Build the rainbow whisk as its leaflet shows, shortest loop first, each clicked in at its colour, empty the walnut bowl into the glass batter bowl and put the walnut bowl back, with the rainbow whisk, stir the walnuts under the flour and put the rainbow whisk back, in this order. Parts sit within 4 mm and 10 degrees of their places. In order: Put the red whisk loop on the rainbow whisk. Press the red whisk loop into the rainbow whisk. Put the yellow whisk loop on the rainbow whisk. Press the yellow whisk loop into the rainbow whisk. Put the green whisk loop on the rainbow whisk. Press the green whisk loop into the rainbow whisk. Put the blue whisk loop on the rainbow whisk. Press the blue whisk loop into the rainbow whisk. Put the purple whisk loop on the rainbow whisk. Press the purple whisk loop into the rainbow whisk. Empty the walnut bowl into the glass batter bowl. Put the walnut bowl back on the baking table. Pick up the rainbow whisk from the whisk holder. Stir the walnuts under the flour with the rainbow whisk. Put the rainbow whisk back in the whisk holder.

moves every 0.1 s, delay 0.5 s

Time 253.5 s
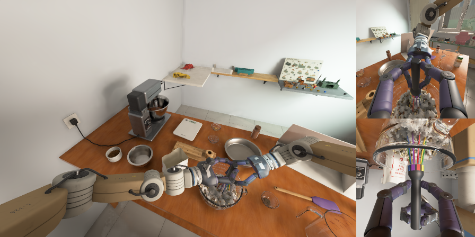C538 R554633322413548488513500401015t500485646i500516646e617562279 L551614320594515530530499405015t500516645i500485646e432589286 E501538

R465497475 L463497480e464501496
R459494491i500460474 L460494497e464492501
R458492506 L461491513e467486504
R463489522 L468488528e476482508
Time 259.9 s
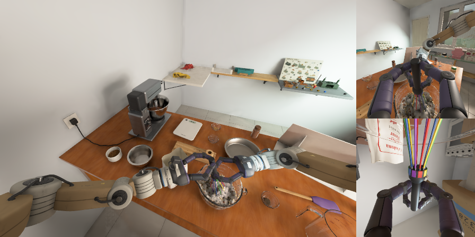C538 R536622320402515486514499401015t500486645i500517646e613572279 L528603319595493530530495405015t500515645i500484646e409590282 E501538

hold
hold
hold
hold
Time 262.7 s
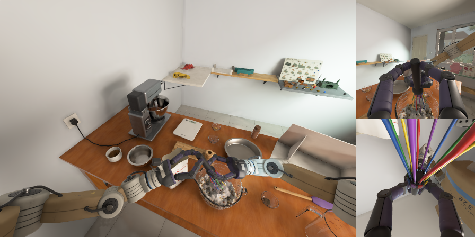C538 R528612320403479487513499401015t500486645i500517646e604584277 L516595318591471530528491404015t500515645i500484646e403593276 E501538

Lt500472485i500543470
hold
hold
hold
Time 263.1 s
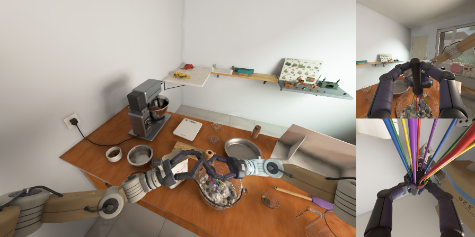C538 R528612319403479487513499401015t500486645i500517646e604584277 L516595318591471530528491404015t500515645i500484646e404593276 E501538

hold
hold
hold
hold
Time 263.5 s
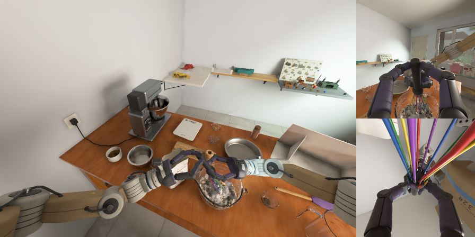C538 R529612319403479487513499401015t500486645i500517646e605584277 L516595318591471530528491404015t500515645i500484646e404593276 E501538

hold
hold
hold
hold
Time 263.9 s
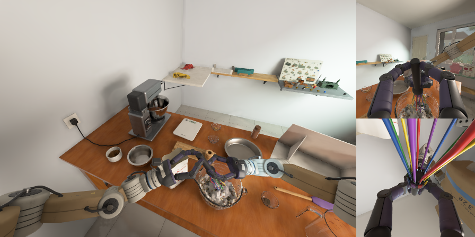C538 R529612319403479487513499401015t500486645i500517646e605584277 L516595318591471530528491404015t500515645i500484646e404593276 E501538

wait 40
Li500544469
hold
hold
hold
hold
hold
hold
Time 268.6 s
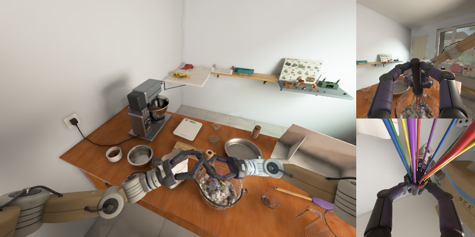C538 R529612319403479487513499401015t500486645i500517646e605584277 L516595318591471530528491404015t500515645i500484646e404593276 E501538

hold
hold
hold
Rt500528485i500457471
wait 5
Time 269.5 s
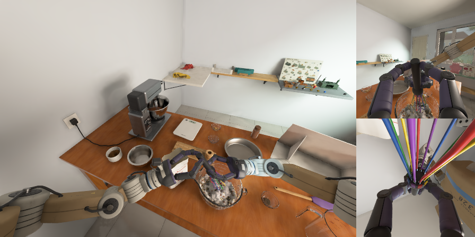C538 R529612319403479487513499401015t500486645i500517646e605584277 L516595318591471530528491404015t500515645i500484646e404593276 E501538

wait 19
Lt500476489i500539475
Lt500490496i500518492
Lt500501500i500499500
Lt500502500i500497500
L498499499t500504500i500496500
Lt500513500i500486500
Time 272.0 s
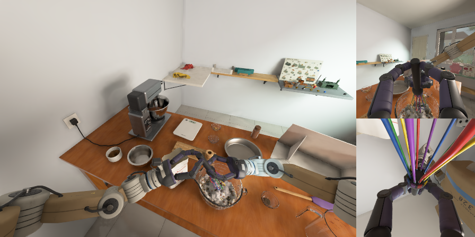C538 R529612319403479487513499401015t500485646i500517646e605584277 L516595318591471530528491404015t500515645i500484646e404593276 E501538

hold
Lt500508500
Lt500503500
hold
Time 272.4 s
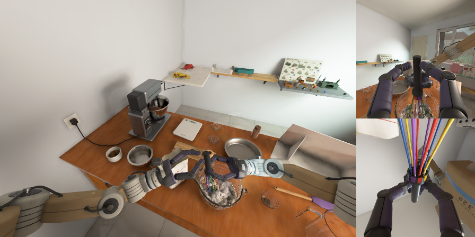C538 R529612319403479487513499401015t500485646i500517646e605584277 L516595318591471529528491404018t500518646i500483646e404593276 E501538

hold
L494500496
L486502494
L475506491
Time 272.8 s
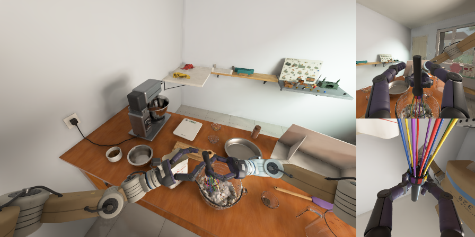C538 R529612319403479487513499401015t500485646i500517646e604584277 L516595318591471529528491404043t500530646i500470646e403593276 E501538

L466508489
L460507486
L456506485e469490485
L459504486e472488486
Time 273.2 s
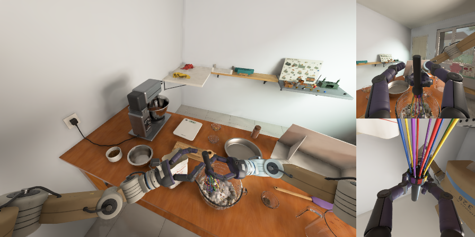C538 R529612319403479487513499401015t500485646i500517646e604584276 L514596317591471529528491404045t500531646i500470646e403593276 E501538

L462501487e475488486
L469499489
L478500492
L488499495
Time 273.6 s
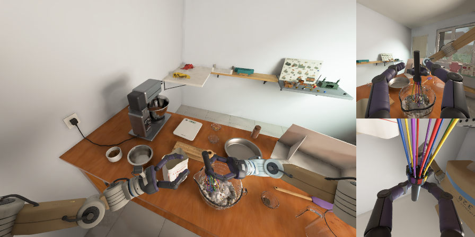C538 R529612319403479487513499401015t500485646i500517646e605584277 L500599313591471530528491405045t500531646i500470646e393592270 E501538

hold
hold
hold
hold
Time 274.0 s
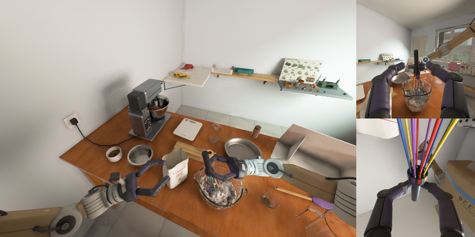C538 R529612320403479487513499401015t500485646i500517646e605584277 L486600308591471530528491405045t500531646i500470646e382586264 E501538

hold
R500497507494504498500
R500496516486509497500
R502496523480514495500
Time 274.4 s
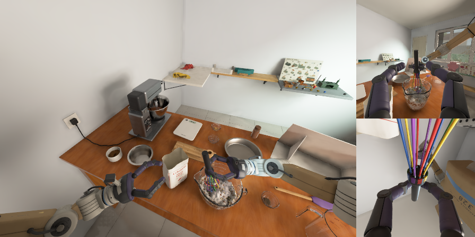C538 R529612320403479487513499401015t500485646i500517646e605584277 L484600307591471530528491404045t500531646i500470646e380585262 E501538

R504498527475517494500
R507501528474518493500
R508504528473519493500
R511506528473519493500
R512508526473519493500
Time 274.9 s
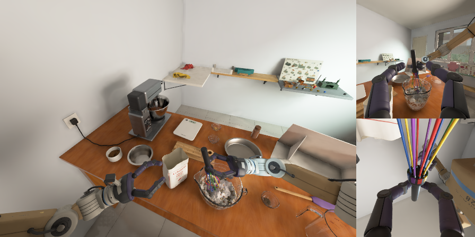C538 R529612323402480495508490401015t500485646i500517646e606585275 L484600307591471529528491404045t500531646i500470646e380586262 E501538

R515510523473519493500e508500489
R516511519473519494500e508498493
R518513516473519494500
R519514513473519493500
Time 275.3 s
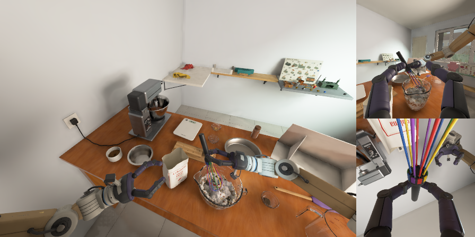C538 R531613336403493524482456412015t500485646i500517646e611589266 L484600307591471529528491404045t500531646i500470646e380585263 E501538

R520515510473518493500
R521515507474518493500
R523516504473518493500
R522515500474518493500
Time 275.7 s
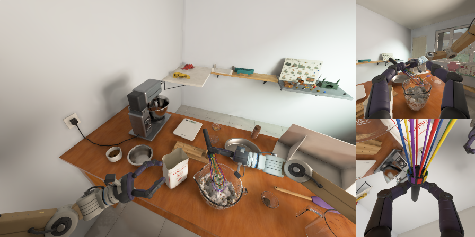C538 R537618347413516547456430443015t500485646i500516646e614590261 L484600308591471529528491404045t500531646i500470646e380586263 E501538

R519512497478515494500
R515508496483511495500
R508504496490506497500
hold
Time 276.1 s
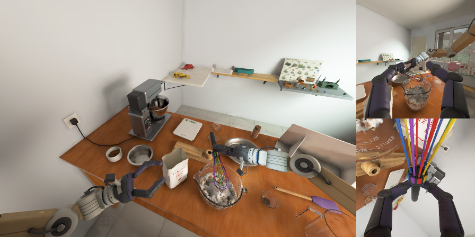C538 R546626352430544556440421486015t500485646i500516645e616588262 L484600308591471529528491404045t500531646i500470646e380586263 E501538

hold
R500498499
R500498499
hold
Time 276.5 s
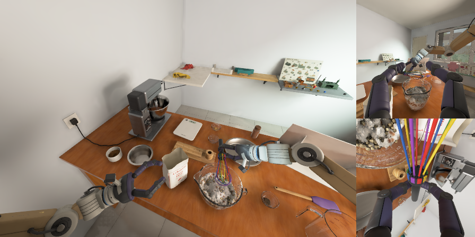C538 R554632352446566552435428524015t500485646i500516645e616584266 L484600308591471529528491404045t500531646i500470646e380586263 E501538

hold
hold
hold
R504492492497504505500
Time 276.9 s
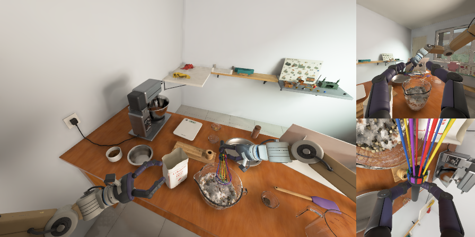C538 R555633352448569551434430528015t500485646i500516645e616584267 L484600307591471529528491404045t500531646i500470646e380586263 E501538

R510484484493509511500
R517476474489515517500
R521469468485519523500
R525466463483522526500
R527467462483523526500
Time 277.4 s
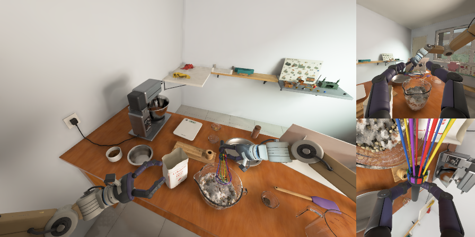C538 R555633351448569550435429528015t500485646i500516645e616584267 L484600307591471529528491404045t500531646i500470646e380586263 E501538

R530469461483523526500
R531472463484522524500
R529476465485520521500e520466453
R526479468487518518500e509481456
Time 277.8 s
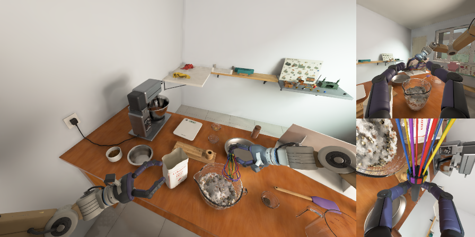C538 R562622341442563552464423553015t500485646i500516645e624582257 L484600307591471529528491404045t500531646i500470646e380585263 E501538

R527482469488518517500e497501454
R533484467487521517500
R540486464487523517500
R543490462489523515500
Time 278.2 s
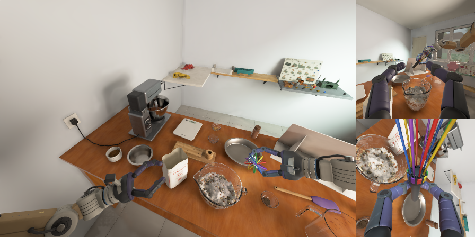C538 R575610326440555557511435575015t500485646i500516645e636572236 L484600308591471529528491404045t500531646i500470646e380586263 E501538

R543494464491522513500
R544497466492522511500
R546499467493522510500e476511468
R546501467494521509500e475512472
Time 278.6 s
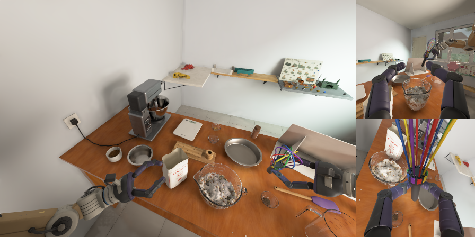C538 R588604313444552564547456577015t500485646i500516645e636569216 L484600308591471529528491404045t500531646i500470646e380586263 E501538

R545503468496521509500
R546505468498521508500
R547507468500520507500
R547508468501520506500
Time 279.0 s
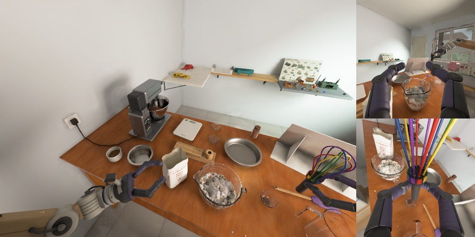C538 R606602299456552573575476562015t500485646i500516645e627574197 L484600308591471529528491404045t500531646i500470646e380586263 E501538

R545509470502519505500
R544509471502519505500e483511494
R539508474502517504500e487512499
R529506481502513503500
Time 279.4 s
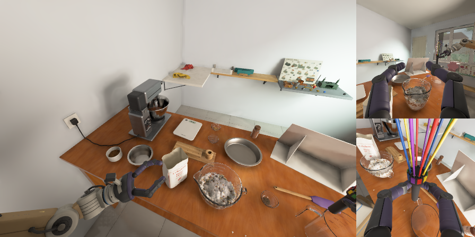C538 R626603287472551582592489538015t500485646i500516645e617577186 L484600308591471529528491404045t500531646i500470646e380586264 E501538

R517504488501508502500
R508501494
hold
hold
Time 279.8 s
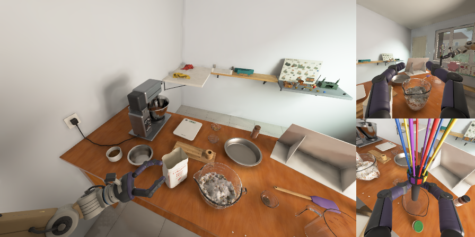C538 R645607275491547588599497512015t500485646i500516645e610579181 L484600308591471529528491404045t500531646i500470646e380586264 E501538

hold
R498498499500501500500
hold
R499498499 B500500504
